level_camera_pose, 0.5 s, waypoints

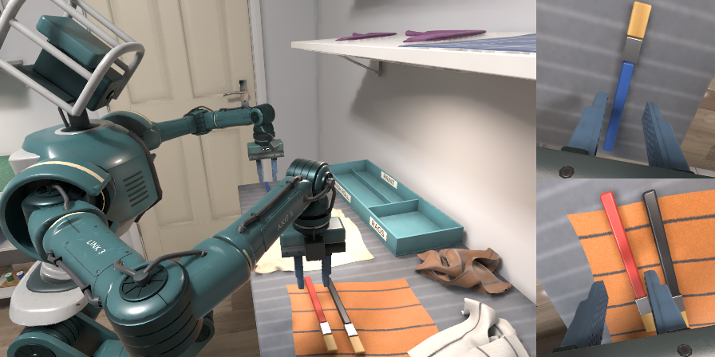R 53 430 519, 1 100 2, 100 -1 4, 36. L -32 434 1039, 1 100 0, -99 1 -14, 34. Base. Camera 498, -3 39 92, 100 7 0
R513608380501600502600499504036 L492608510501600500401501486034 B500500500

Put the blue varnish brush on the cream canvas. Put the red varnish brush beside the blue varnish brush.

R515608378501600501599499513033 L492608513501600500401501486031
